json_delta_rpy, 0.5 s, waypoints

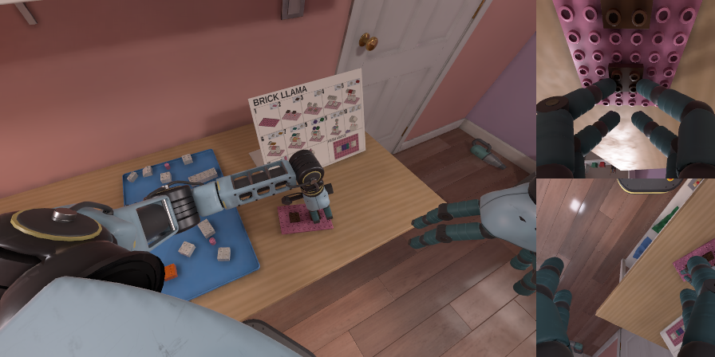R 362 -160 319, 0 0 -100, 0 100 0, 112, tips 19 -66 131, 19 66 131, -19 66 131, -19 -66 131. L 506 62 31, 18 -28 -94, 82 58 -2, 18, tips 18 17 130, 19 -17 130, -19 -13 130, -19 14 130. Base. Camera 121 35 643, 54 30 -79, 48 -88 0

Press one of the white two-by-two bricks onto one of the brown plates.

{"right": {"position": {"x": -1.1, "y": 0.1, "z": 0.5}, "rotation": {"roll": 0.0, "pitch": -0.1, "yaw": 0.0}, "index": {"index_x": 0.0, "index_y": -0.1, "index_z": 0.0}, "middle": {"middle_x": 0.0, "middle_y": -0.1, "middle_z": 0.0}}, "left": {"position": {"x": -65.0, "y": 54.9, "z": 34.9}, "rotation": {"roll": 5.7, "pitch": 0.9, "yaw": -24.5}, "grip": 0.39, "thumb": {"thumb_x": 0.0, "thumb_y": 12.8, "thumb_z": 0.9}, "index": {"index_x": 0.0, "index_y": -13.3, "index_z": 0.6}, "middle": {"middle_x": 0.0, "middle_y": -16.5, "middle_z": 1.4}, "ring": {"ring_x": 0.0, "ring_y": 15.9, "ring_z": 1.1}}, "base": {"forward": -0.1, "left": 0.2, "turn_left": 0.0}}
